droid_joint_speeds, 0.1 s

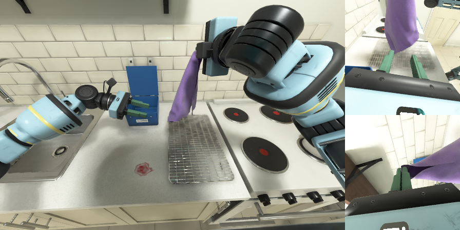R joints 101 30 -51 123 28 -92 147, 544 -107 1327, 96 17 -21, -21 -3 -98, 2. L joints 87 43 -66 87 137 -58 -75, 535 92 1112, -3 -95 -31, -99 7 -12, 43. Torso joints 474. Base. Head -3 40. Camera 152 -4 1404, 76 -4 -64, -5 -100 0

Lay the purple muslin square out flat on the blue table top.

[0.00, 0.00, 0.00, 0.00, 0.00, -0.01, 0.00, 1.00, -0.20, -0.21, 0.12, -0.41, 0.33, -0.41, -0.25, 0.61, 0.000, 0.000, 0.000, 0.00, 0.00, 0.00]
